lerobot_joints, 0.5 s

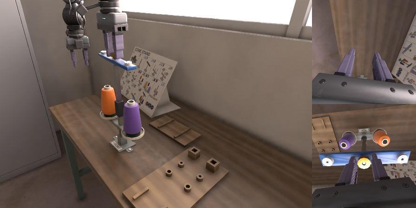R joints 119 -10 -130 122 -38 4 -154, 285 12 371, 0 0 -100, -14 99 0, 35. L joints 81 76 -124 120 -53 -22 30, 282 382 253, 0 0 -100, 99 -13 0, 42. Torso joints 635. Base. Camera -9 -592 528, 54 70 -46, 80 -61 1
{"right_j1.pos": 118.6, "right_j2.pos": -10.4, "right_j3.pos": -130.1, "right_j4.pos": 121.9, "right_j5.pos": -38.2, "right_j6.pos": 3.7, "right_j7.pos": -154.4, "right_grip.pos": 37, "left_j1.pos": 81.5, "left_j2.pos": 76.2, "left_j3.pos": -123.9, "left_j4.pos": 120.3, "left_j5.pos": -52.9, "left_j6.pos": -21.6, "left_j7.pos": 29.9, "left_grip.pos": 45, "t1.pos": 635.0, "forward.pos": 0.0, "left.pos": 0.0, "turn_left.pos": 0.0}

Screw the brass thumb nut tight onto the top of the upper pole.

{"right_j1.pos": 118.6, "right_j2.pos": -10.4, "right_j3.pos": -130.1, "right_j4.pos": 121.8, "right_j5.pos": -38.1, "right_j6.pos": 3.7, "right_j7.pos": -155.7, "right_grip.pos": 0, "left_j1.pos": 81.5, "left_j2.pos": 76.2, "left_j3.pos": -123.9, "left_j4.pos": 120.4, "left_j5.pos": -52.9, "left_j6.pos": -21.6, "left_j7.pos": 29.9, "left_grip.pos": 45, "t1.pos": 635.0, "forward.pos": 0.0, "left.pos": 0.0, "turn_left.pos": 0.0}
